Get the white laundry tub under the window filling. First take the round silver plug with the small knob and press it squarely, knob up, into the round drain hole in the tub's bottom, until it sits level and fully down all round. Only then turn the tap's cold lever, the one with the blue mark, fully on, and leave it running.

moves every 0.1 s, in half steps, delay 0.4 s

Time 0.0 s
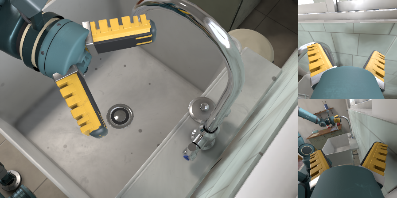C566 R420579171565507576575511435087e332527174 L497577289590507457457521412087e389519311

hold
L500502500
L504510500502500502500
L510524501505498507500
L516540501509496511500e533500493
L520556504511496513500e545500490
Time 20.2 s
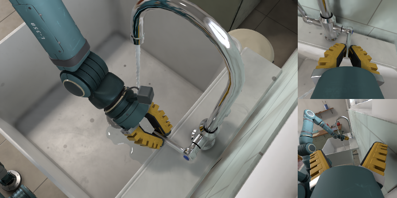C566 R420579171565507576575511435087e332527174 L509651297573553457449500414007e438552338

hold
hold
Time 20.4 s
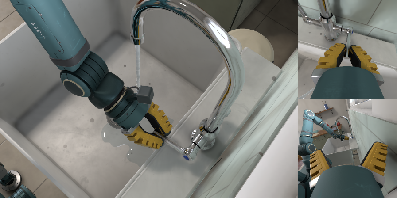C566 R420579171565507576575511435087e332527174 L509651297573553457449500414007e438552338

hold
L500500500500500500538
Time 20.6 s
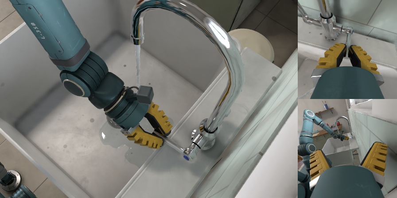C566 R420579171565507576575511435087e332527174 L509651297573553457449500414007e438552338

hold
hold
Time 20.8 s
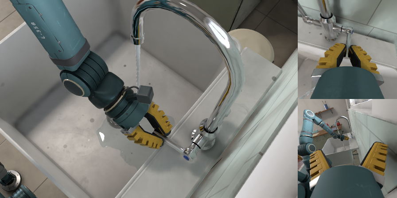C566 R420579171565507576575511435087e332527174 L509651297573553456449500414007e438552338

hold
hold
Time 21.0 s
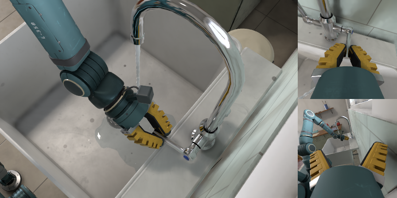C566 R420579171565507576575511435087e332527174 L509651297573552456448500414007e438552338

hold
hold
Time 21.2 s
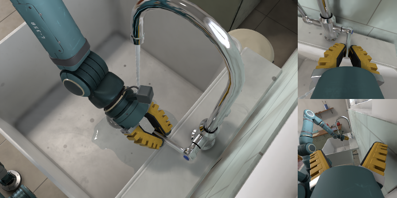C566 R420579171565507576575511435087e332527174 L509651297573552456448500414018e438552338

L492490503502498502500
L479474512502498504500
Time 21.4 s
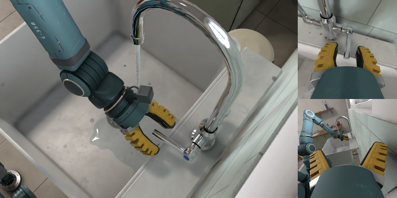C566 R420579171565507576575511435087e332527174 L509651297573553456449500414046e438552338

L464454519
L452440520
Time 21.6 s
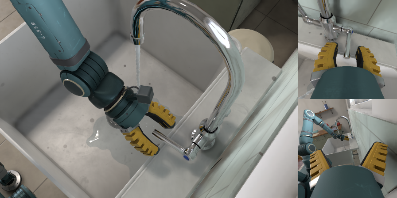C566 R420579171565507576575511435087e332527174 L509651297573553456449500414046e438552338

L444432515
L437426512502500502500
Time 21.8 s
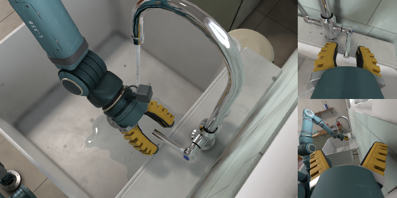C566 R420579171565507576575511435087e332527174 L507649298573554458449500414046e435548337

L437428506502502504500
L444438503
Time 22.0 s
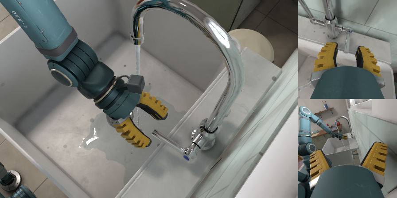C566 R420579171565507576575511435087e332527174 L502642301573554458449500414046e429541333

L462460503
L486484501
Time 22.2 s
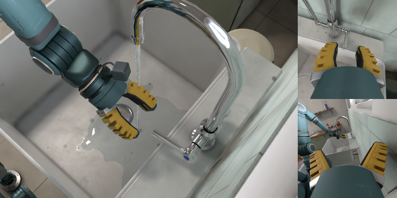C566 R420579171565507576575511435087e332527174 L495634302572555458450500414046e422532326

hold
hold
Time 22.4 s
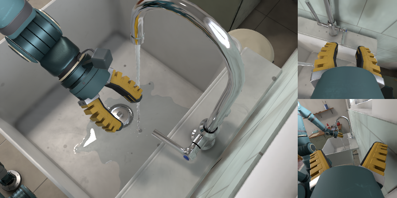C566 R420579171565507576575511435087e332527174 L489627303571556458449500414046e415526316

hold
hold
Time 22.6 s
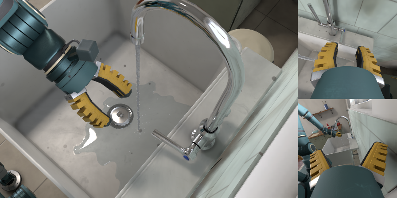C566 R420579171565507576575511435087e332527174 L487625303571556458449500414046e413524313

L500500500
hold
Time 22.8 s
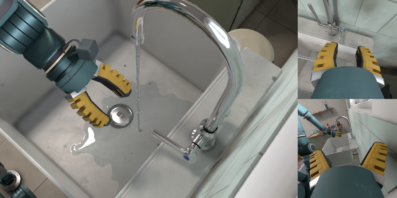C566 R420579171565507576575511435087e332527174 L487625303571556457449500414046e413524313

hold
hold
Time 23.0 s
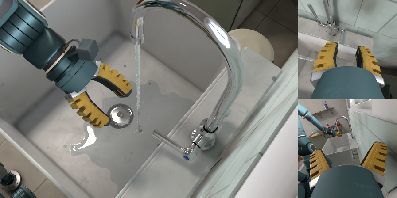C566 R420579171565507576575511435087e332527174 L487625303571556457449500414046e413524313

hold
hold
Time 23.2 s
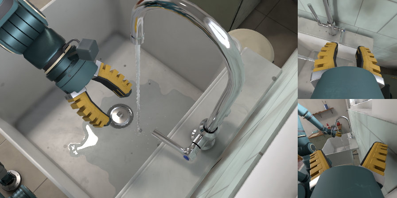C566 R420579171565507576575511435087e332527174 L487625303571556457449500414046e413524313

hold
hold
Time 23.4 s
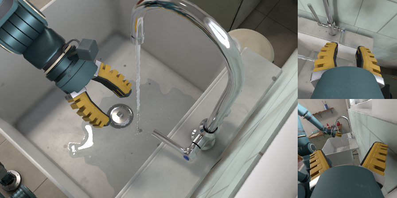C566 R420579171565507576575511435087e332527174 L487625303571556457449500414046e413524313

hold
hold
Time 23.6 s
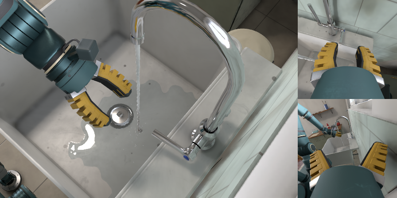C566 R420579171565507576575511435087e332527174 L487625303571556457449500414046e413524313

hold
hold
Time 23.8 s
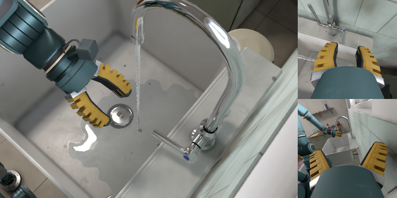C566 R420579171565507576575511435087e332527174 L487625303571556457449500414046e413524313

hold
hold
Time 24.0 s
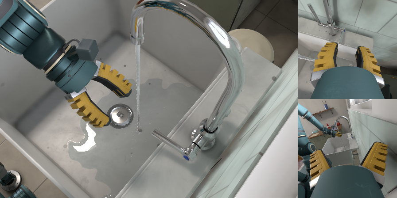C566 R420579171565507576575511435087e332527174 L487625303571556457449500414046e413524313

done
